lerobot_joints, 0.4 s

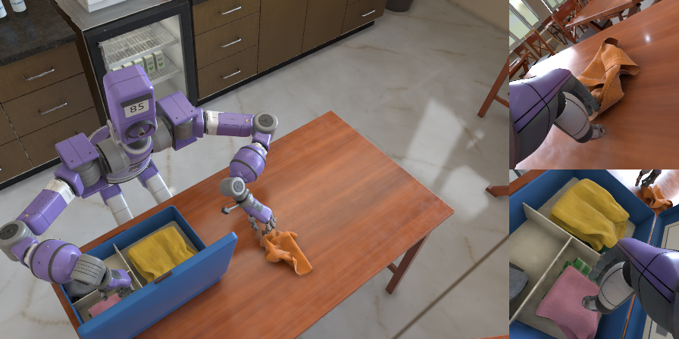R joints 127 66 -77 98 107 -94 -55, 484 -307 127, 0 -34 -94, 0 94 -34, 30, tips 15 24 124, 21 69 125, 4 69 126, -13 70 122. L joints 117 62 -93 127 38 -91 101, 518 257 20, 8 5 -100, -83 -54 -9, 24, tips 15 -27 124, 21 -66 125, 4 -66 125, -13 -67 122. Torso joints 263. Base. Camera 1219 -365 1486, -50 41 -77, 60 80 3
{"right_j1.pos": 126.9, "right_j2.pos": 65.8, "right_j3.pos": -77.1, "right_j4.pos": 98.0, "right_j5.pos": 106.7, "right_j6.pos": -93.8, "right_j7.pos": -55.3, "right_grip.pos": 31, "right_thumb_x.pos": 14.6, "right_thumb_y.pos": 24.4, "right_thumb_z.pos": 124.3, "right_index_x.pos": 21.1, "right_index_y.pos": 69.3, "right_index_z.pos": 125.3, "right_middle_x.pos": 4.2, "right_middle_y.pos": 69.3, "right_middle_z.pos": 125.5, "right_ring_x.pos": -12.9, "right_ring_y.pos": 69.6, "right_ring_z.pos": 121.5, "left_j1.pos": 117.0, "left_j2.pos": 61.6, "left_j3.pos": -93.0, "left_j4.pos": 127.1, "left_j5.pos": 38.1, "left_j6.pos": -91.4, "left_j7.pos": 101.1, "left_grip.pos": 25, "left_thumb_x.pos": 14.9, "left_thumb_y.pos": -27.3, "left_thumb_z.pos": 124.2, "left_index_x.pos": 20.7, "left_index_y.pos": -65.9, "left_index_z.pos": 125.2, "left_middle_x.pos": 3.7, "left_middle_y.pos": -65.9, "left_middle_z.pos": 125.4, "left_ring_x.pos": -12.6, "left_ring_y.pos": -66.7, "left_ring_z.pos": 121.6, "t1.pos": 263.1, "forward.pos": 0.0, "left.pos": 0.0, "turn_left.pos": 0.0}

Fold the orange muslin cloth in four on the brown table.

{"right_j1.pos": 126.9, "right_j2.pos": 65.8, "right_j3.pos": -77.1, "right_j4.pos": 98.0, "right_j5.pos": 106.7, "right_j6.pos": -93.8, "right_j7.pos": -55.3, "right_grip.pos": 31, "right_thumb_x.pos": 14.8, "right_thumb_y.pos": 24.7, "right_thumb_z.pos": 124.3, "right_index_x.pos": 21.1, "right_index_y.pos": 69.7, "right_index_z.pos": 125.2, "right_middle_x.pos": 4.3, "right_middle_y.pos": 69.4, "right_middle_z.pos": 124.7, "right_ring_x.pos": -12.9, "right_ring_y.pos": 69.6, "right_ring_z.pos": 121.5, "left_j1.pos": 116.7, "left_j2.pos": 61.6, "left_j3.pos": -93.0, "left_j4.pos": 126.3, "left_j5.pos": 37.8, "left_j6.pos": -90.7, "left_j7.pos": 100.7, "left_grip.pos": 23, "left_thumb_x.pos": 15.0, "left_thumb_y.pos": -29.8, "left_thumb_z.pos": 124.2, "left_index_x.pos": 20.7, "left_index_y.pos": -64.0, "left_index_z.pos": 125.2, "left_middle_x.pos": 3.7, "left_middle_y.pos": -63.4, "left_middle_z.pos": 125.4, "left_ring_x.pos": -12.6, "left_ring_y.pos": -64.2, "left_ring_z.pos": 121.6, "t1.pos": 263.2, "forward.pos": -0.2, "left.pos": 0.2, "turn_left.pos": 0.0}
